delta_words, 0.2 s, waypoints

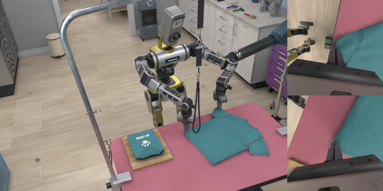R 181 1259 1398, 0 100 0, 92 0 -38, 2. L 432 1246 1591, 0 100 0, 27 0 -96, 3. Base. Camera 2189, -4 57 82, 100 8 0

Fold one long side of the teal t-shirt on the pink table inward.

R left 20 up 2 away 39 ccw 2 close 2 L left 13 up 4 away 24 ccw 2 close 2 B500500500
